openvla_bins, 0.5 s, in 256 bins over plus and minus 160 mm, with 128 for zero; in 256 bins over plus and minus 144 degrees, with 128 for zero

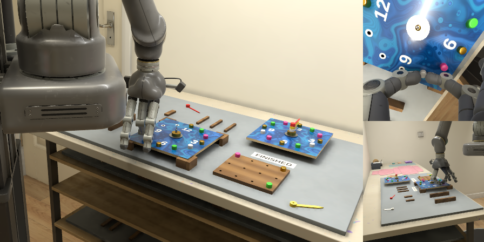R -99 27 1115, -6 93 37, -17 35 -92, 6, tips 0 -16 158, 30 111 167, 0 13 160, -30 111 168. Base. Camera 487, 6 -93 -36

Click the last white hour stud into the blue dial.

127 134 130 128 128 128 0 128 141 120 128 124 130 128 109 114 128 124 131 128 128 128
